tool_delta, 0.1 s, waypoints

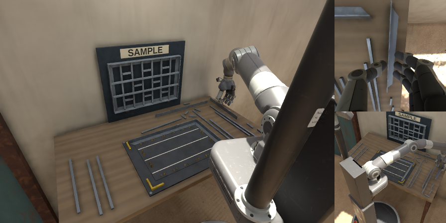R 433 619 1144, 6 100 3, 90 -7 43, 18, tips 0 -22 176, 30 20 178, 0 20 178, -30 19 178. Base. Camera 680, 2 53 85, 100 -3 0

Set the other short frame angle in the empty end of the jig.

R500500500500500500501t500500500i500500500m500500500r500500500 B501500500
